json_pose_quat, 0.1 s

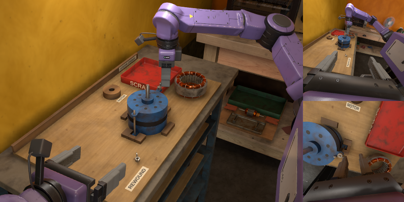R 516 -343 114, 0 0 -100, 32 -95 0, 35. L 489 158 221, -11 -95 -28, -99 11 3, 94. Camera 243 531 682, 28 -76 -58, -93 -35 2
{"right": {"position": [0.516, -0.343, 0.114], "rotation": [0.001, -0.987, -0.161, 0.001], "gripper": 0.035}, "left": {"position": [0.489, 0.158, 0.221], "rotation": [0.455, 0.539, -0.590, 0.394], "gripper": 0.094}}

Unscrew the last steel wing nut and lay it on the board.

{"right": {"position": [0.538, -0.338, 0.114], "rotation": [-0.001, -0.987, -0.161, 0.001], "gripper": 0.034}, "left": {"position": [0.490, 0.159, 0.221]}}
